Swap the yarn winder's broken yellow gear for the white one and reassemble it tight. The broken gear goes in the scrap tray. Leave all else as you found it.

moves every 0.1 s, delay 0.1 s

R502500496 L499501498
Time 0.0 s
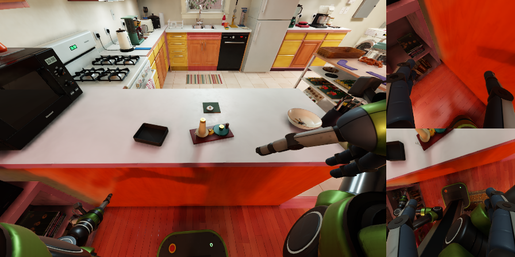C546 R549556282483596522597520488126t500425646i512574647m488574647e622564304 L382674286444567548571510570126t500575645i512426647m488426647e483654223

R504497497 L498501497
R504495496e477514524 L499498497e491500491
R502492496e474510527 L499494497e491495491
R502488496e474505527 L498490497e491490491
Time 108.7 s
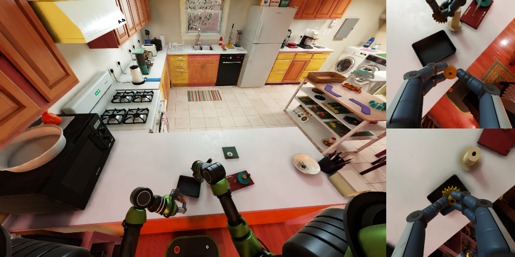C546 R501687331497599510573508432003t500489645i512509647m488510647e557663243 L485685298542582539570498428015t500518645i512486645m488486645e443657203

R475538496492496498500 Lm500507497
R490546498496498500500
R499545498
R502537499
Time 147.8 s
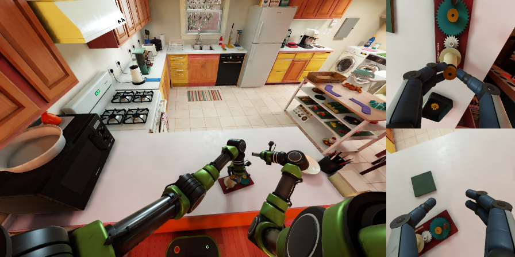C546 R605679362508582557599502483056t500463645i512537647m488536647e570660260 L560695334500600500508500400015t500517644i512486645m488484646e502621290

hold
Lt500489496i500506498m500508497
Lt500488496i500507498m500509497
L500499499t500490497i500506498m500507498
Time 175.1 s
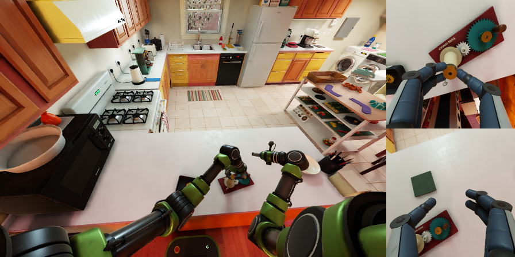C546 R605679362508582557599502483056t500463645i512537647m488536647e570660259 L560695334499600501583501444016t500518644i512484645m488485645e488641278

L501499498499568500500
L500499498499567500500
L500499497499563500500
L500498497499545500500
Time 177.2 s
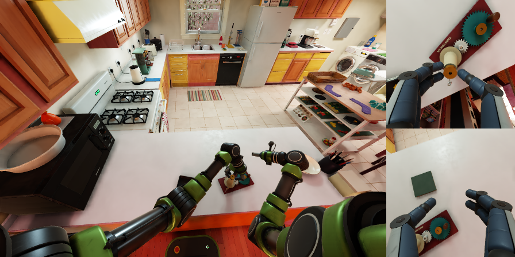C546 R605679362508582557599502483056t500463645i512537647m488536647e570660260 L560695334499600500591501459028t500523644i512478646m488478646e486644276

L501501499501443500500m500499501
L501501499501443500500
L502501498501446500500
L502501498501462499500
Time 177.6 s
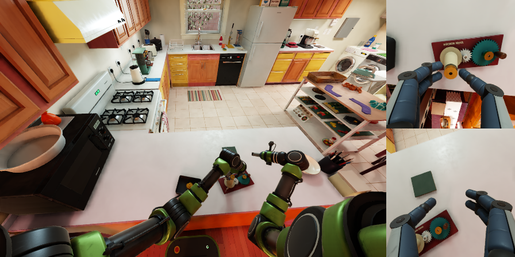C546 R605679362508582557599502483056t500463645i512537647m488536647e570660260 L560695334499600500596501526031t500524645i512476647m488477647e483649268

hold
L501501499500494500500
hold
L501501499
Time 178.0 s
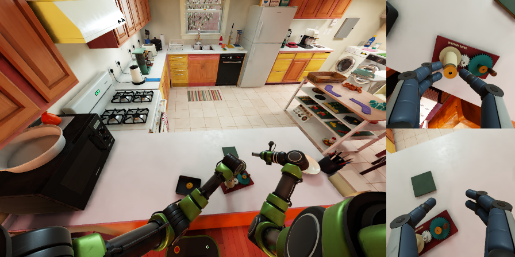C546 R605679362508582557599502483056t500463645i512537647m488536647e570660260 L560695334500600500587500550031t500524645i512476647m488477647e483650267

hold
hold
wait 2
Lt500495500i500506500m500506500
L502500499500502500500
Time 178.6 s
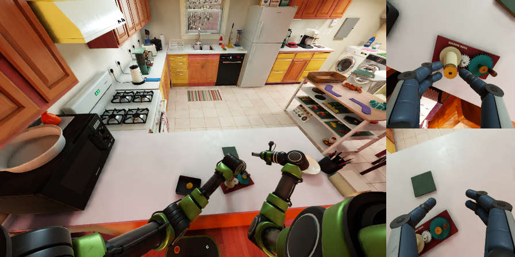C546 R605679362508582557599502483056t500463645i512537647m488536647e570660260 L560695334500600500587500550029t500523645i512477647m488478647e483650267

L502500499500505500500t500495500i500506500m500506500
L502500499500512500500t500499499i500502499m500502499
L501501499500529500500t500494498i500505498m500505498
L501501498500548500500t500488496i500509497m500509497
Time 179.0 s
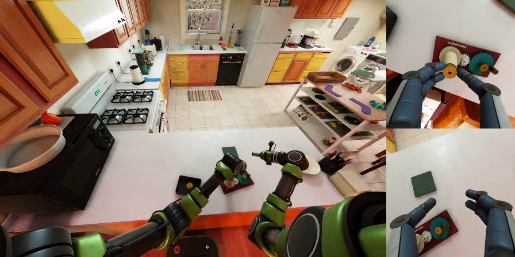C546 R605679362508582557599502483056t500463645i512537647m488536647e570660260 L560695334500600500593500536020t500520645i512483646m488483646e483649268

L501501498500562500500t500485494i500511496m500511496
L501500499500567500500
L501500499500568500500t500486495
L501500499499568499500
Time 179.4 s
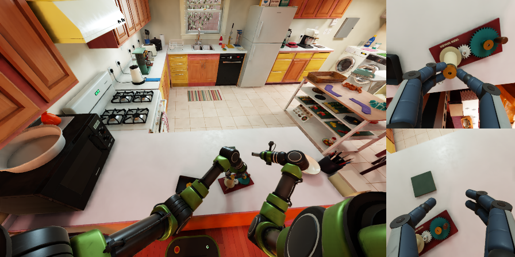C546 R605679362508582557599502483056t500463645i512537647m488536647e570660260 L560695334499600501593501462016t500518644i512484646m488484646e487643276

L501500498499568500500
L501499498499568500500
L501499499499568500500
L500499498499564500500
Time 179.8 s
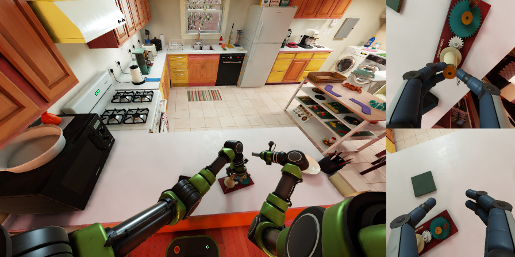C546 R605679362508582557599502483056t500463645i512537647m488536647e570660260 L560695334500600501535501406016t500518644i512485646m488484646e496630286

L500499497499545501500
L500499497499523501500
hold
hold
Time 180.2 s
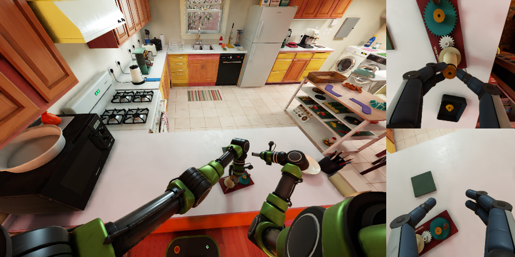C546 R605679362508582557599502483056t500463645i512537647m488536647e570660259 L560695334500600499497499400016t500518644i512485646m488484646e502620290

hold
L501499498501498501500t500490497i500507498m500508498
L501499498501493500500t500497499i500503499m500503499
L502500499501477500500t500501500i500499500m500499500
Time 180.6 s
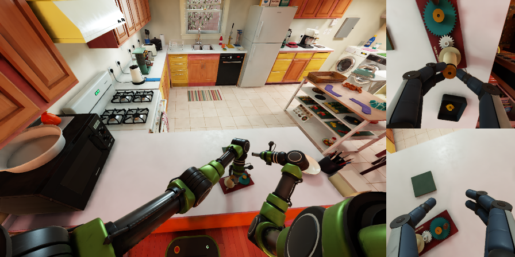C546 R605679362508582557599502483056t500463645i512537647m488536647e570660259 L560695334500600500499500400017t500518645i512484646m488483646e502621289

L502500499500460500500t500502500i500498500m500498500
L501500499500448500500t500503500i500497500m500497500
L500501498500444500500t500504500i500496500m500497500
L500501498500443500500
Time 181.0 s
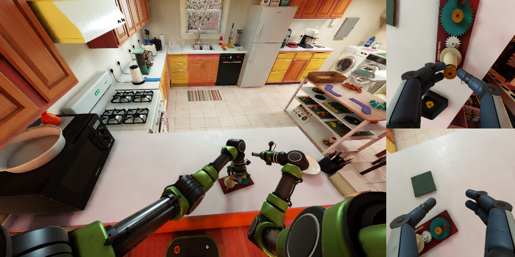C546 R605679362508582557599502483056t500463645i512537647m488536647e570660259 L560695334499600501551501414024t500521645i512481646m488480647e494633284

L501501498500442500500i500497500m500498500
L501501499500442500500t500501500i500497500m500498500
L501501499500443500500m500498500
L501501498500443499500t500501501i500498501
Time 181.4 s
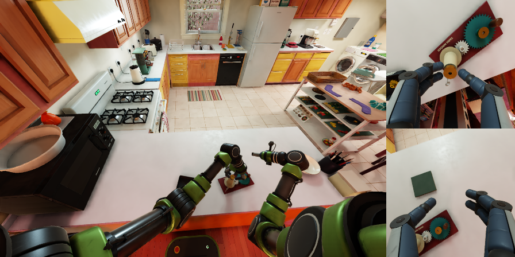C546 R605679362508582557599502483056t500463645i512537647m488536647e570660260 L560695334499600500594501467029t500523645i512478646m488478647e486643276

L501501498501443500500
L501501498501442500500t500501500
L502501499501446500500
L502501499501462499500
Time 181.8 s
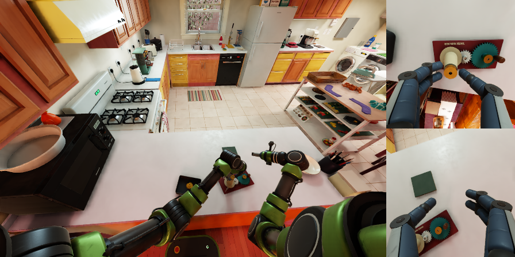C546 R605679362508582557599502483056t500463645i512537647m488536647e570660260 L560695334499600500594501534031t500524645i512477647m488477647e483649268

hold
L502500499500494500500
L501501499
hold
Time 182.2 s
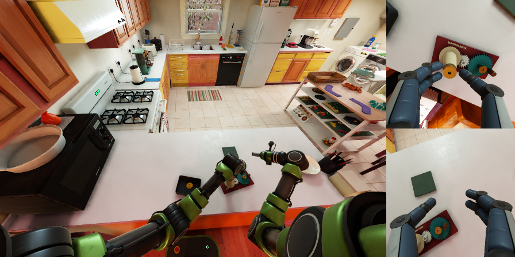C546 R605679362508582557599502483056t500463645i512537647m488536647e570660260 L560695335500600500587500550031t500525645i512477647m488477647e483649267

hold
hold
L501501498500501500500t500496500i500506500m500505500
L501501498500502500500
L501501499500505500500t500496500i500506500m500505500
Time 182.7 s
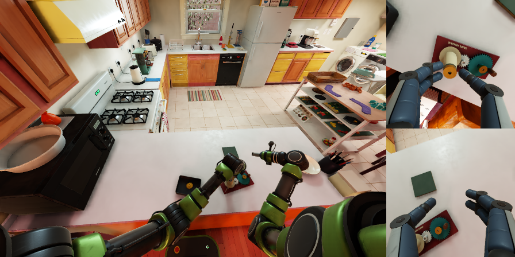C546 R605679362508582557599502483056t500463645i512537647m488536647e570660260 L560695334500600500587500549025t500522645i512480647m488480647e483649267

L501501499500511500500t500496500m500504500
L501501499500530501500t500498499i500503499m500502499
L501501498500548501500t500494498i500506498m500505498
L502500498500562500500t500491497i500508497m500507498
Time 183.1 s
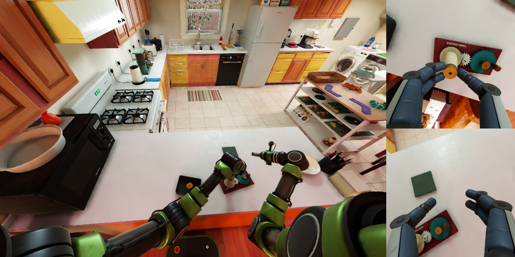C546 R605679362508582557599502483056t500463645i512537647m488536647e570660260 L560695334499600500598501521019t500520645i512484646m488484646e483648269

L502500498500566499500t500491497m500506498
L502500498499568499500t500490496i500508497m500506498
L501500498499568499500t500489496i500509497m500507498
L501499498499568500500t500488495i500510496m500508497
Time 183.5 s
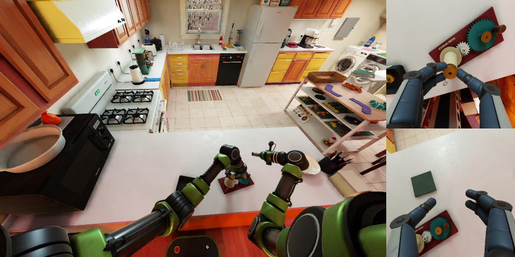C546 R605679362508582557599502483056t500463645i512537647m488536647e570660259 L560695334499600500583501444016t500518644i512485646m488485646e489640279

L501499498500567500500t500487495i500511496m500509497
L501499498500567500500
L501499498499564500500
L500498497499545500500
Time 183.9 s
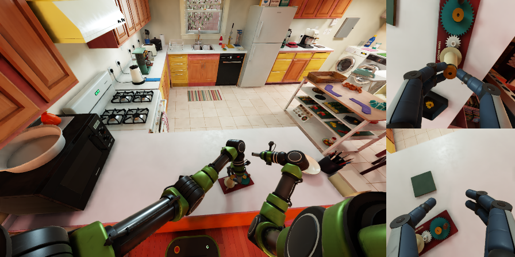C546 R605679362508582557599502483056t500463645i512537647m488536647e570660260 L560695334500600501517501401015t500518644i512485646m488485646e499625288

L500498497499523500500
hold
hold
hold
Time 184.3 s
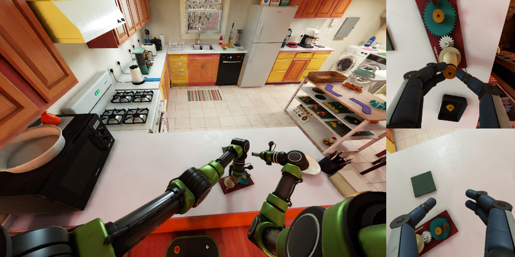C546 R605679361508582557599502483056t500463645i512537647m488536647e570660259 L560695334500600500496500400015t500517644i512485646m488485646e502620289

L501499498500498500500t500491497i500508497m500507497
L501499498500493500500t500497499i500503499m500503499
L501499498500477500500t500501500i500499500m500499500
L501500498501460500500t500502500i500498500m500498500
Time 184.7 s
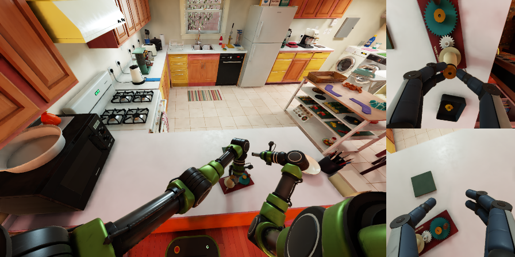C546 R605679362508582557599502483056t500463645i512537647m488536647e570660259 L560695334500600500506500400018t500519645i512484646m488484646e501622289

L501500499501448500500t500503500i500497500m500497500
L501500499500444500500t500504500i500496500m500497500
L501501499500443500500m500497500
L501501498500442500500i500496500m500497500
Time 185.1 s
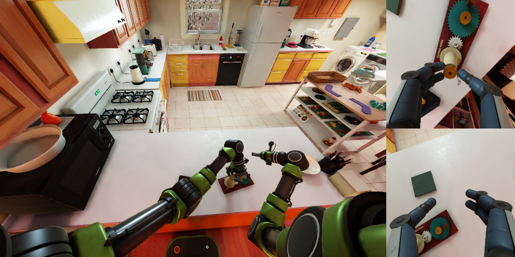C546 R605679362508582557599502483056t500463645i512537647m488536647e570660260 L560695334500600500565501424025t500523645i512480646m488480646e492636282

L501502498500442500500i500497500m500497500
L501501498500442500500i500497500m500497500
L501501498500443500500t500501501
L501501499500443500500
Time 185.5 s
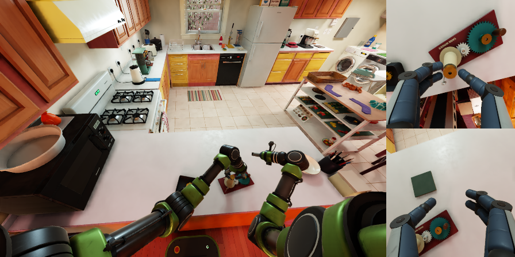C546 R605679362508582557599502483056t500463645i512537647m488536647e570660260 L560695334499600500599501484029t500523645i512477646m488477646e485645274

L501501499501443500500
L502501499501446499500t500501500
L502500499501462499500
hold
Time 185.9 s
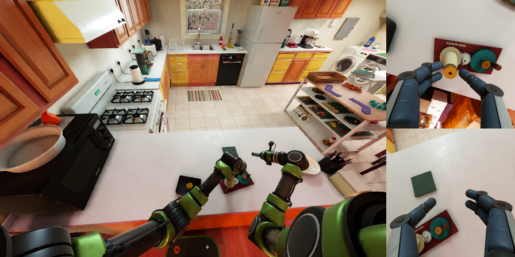C546 R605679362508582557599502483056t500463645i512537647m488536647e570660260 L560695335500600500589500545031t500525645i512476646m488477646e483649267

L501501499500494500500
hold
hold
Lt500496500i500504500m500503500
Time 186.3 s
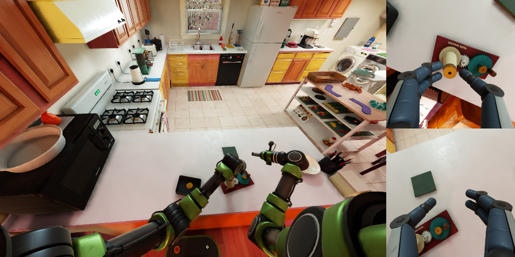C546 R605679362508582557599502483056t500463645i512537647m488536647e570660260 L560695335500600500587500550031t500525645i512476646m488477646e483649267

L501501498500502501500t500495500i500505500m500504500
L501501498500506501500m500504500
L502500498500512500500t500495500i500505500m500504500
L501501499500529500500t500499500i500501500m500501500
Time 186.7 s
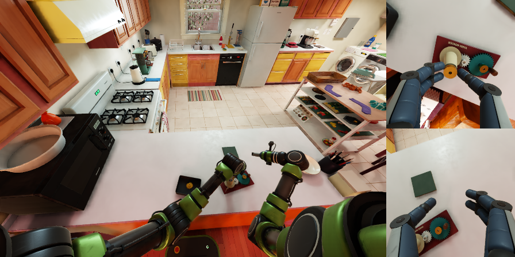C546 R605679362508582557599502483056t500463645i512537647m488536647e570660260 L560695334500600500590500544022t500520645i512482646m488481646e483649267

L501501499500548500500t500497498i500502499m500501499
L501501499500562500500t500492496i500506497m500505498
L502500498500567499500t500486495i500510497m500509497
L502500498500568499500t500487495i500509497
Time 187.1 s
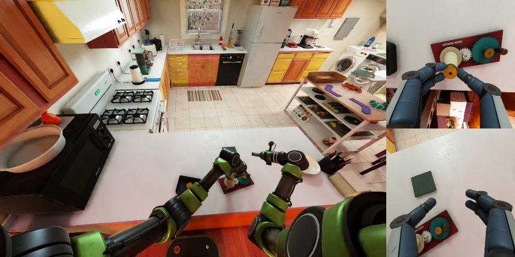C546 R605679362508582557599502483056t500463645i512537647m488536647e570660260 L560695334499600500598501481016t500518644i512484645m488484645e485645273

L501499498499567500500t500487496m500507498
L501499498499567500500i500509497m500508498
L500499498499567500500
L500499499499568500500
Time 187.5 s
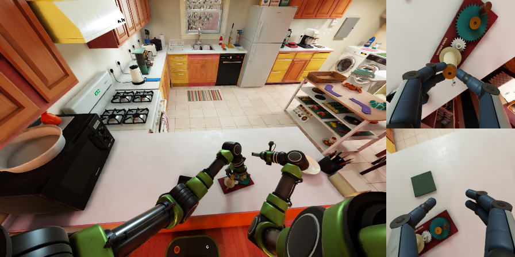C546 R605679362508582557599502483056t500463645i512537647m488536647e570660260 L560695334500600501554501416015t500517644i512484645m488484645e493634284

L500499498499564500500
L500498497499545501500
L500499497500523501500
hold
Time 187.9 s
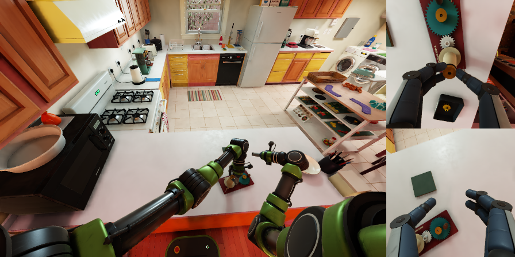C546 R605679362508582557599502483056t500463645i512537647m488536647e570660259 L560695334500600500498500400015t500517644i512484646m488484646e502620289

L500499498
hold
L500499498500500500500
hold
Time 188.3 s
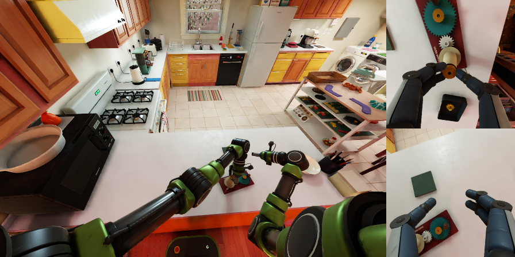C546 R605679362508582557599502483056t500463645i512537647m488536647e570660259 L560695334500600500497500400015t500517644i512484646m488484646e503620289

L501499498500499500500t500494498i500505499m500504499
L501499498500497500500t500501500i500501500m500501500
L501499499500486500500t500501500i500499500m500499500
L501500499500469500500t500502500i500497500m500497500
L501501499501453500500t500503500i500496500m500496500
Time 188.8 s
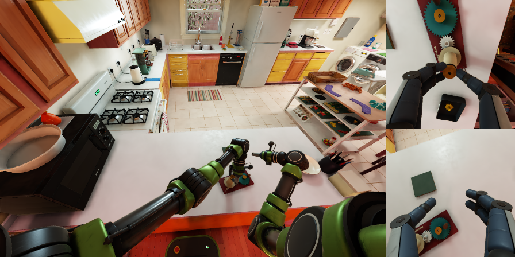C546 R605679362508582557599502483056t500463645i512537647m488536647e570660259 L560695334500600500506500400019t500519645i512483646m488482646e500624288

L501501498500445500500t500503500i500496500m500496500
L501501498500443500500
L501501498500443500500t500502500i500498500
L501501499500443500500t500502500i500498500m500498500
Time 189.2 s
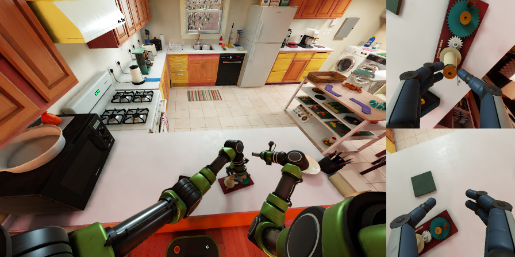C546 R605679362508582557599502483056t500463645i512537647m488536647e570660259 L560695334499600500565501424026t500522645i512479646m488479646e491637281

L501501499500442500500t500502500i500498500
L501501498500442500500i500498500
L501501498500442500500
L501501498501443500500
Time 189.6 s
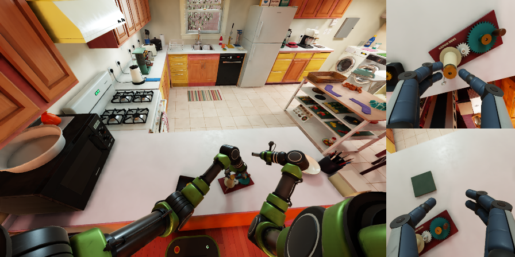C546 R605679362508582557599502483056t500463645i512537647m488536647e570660260 L560695334499600500599501484030t500524645i512477646m488477646e484646273

L501501499501443500500t500501500
L502501499501453499500
L502500499501471499500
hold
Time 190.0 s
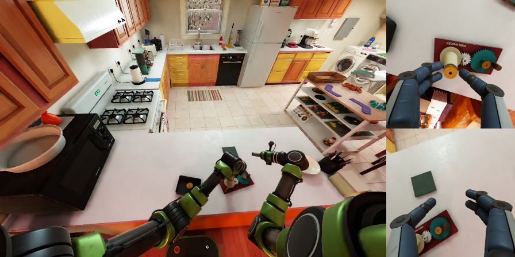C546 R605679362508582557599502483056t500463645i512537647m488536647e570660260 L560695335500600500589500545031t500525645i512477646m488477646e483649267

hold
Lm500499500
hold
L501501498500501500500t500496500i500504500m500504500
L501501498500502501500
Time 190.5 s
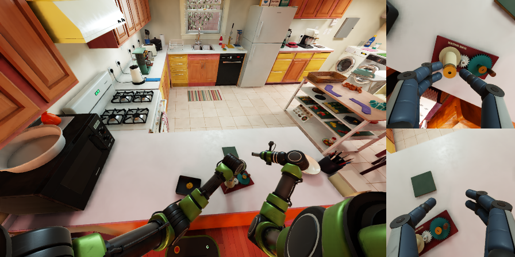C546 R605679362508582557599502483056t500463645i512537647m488536647e570660260 L560695334500600500586500550031t500525645i512477646m488476646e483650266

L501501499500504501500t500496500i500504500
L501501499500507500500t500496500i500504500m500504500
L501501499499520500500t500498500i500501500m500501500
L501501498499539500500t500497499i500502499m500502499
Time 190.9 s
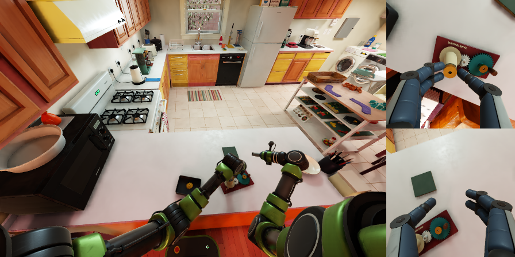C546 R605679362508582557599502483056t500463645i512537647m488536647e570660260 L560695334500600500589500545022t500520645i512482646m488481646e483649267

L501501498500556500500t500492497i500505498m500505498
L502501498500565500500t500487495i500509497m500509497
L501500499500567500500t500487495i500509497m500509497
L501500499499568500500i500510497
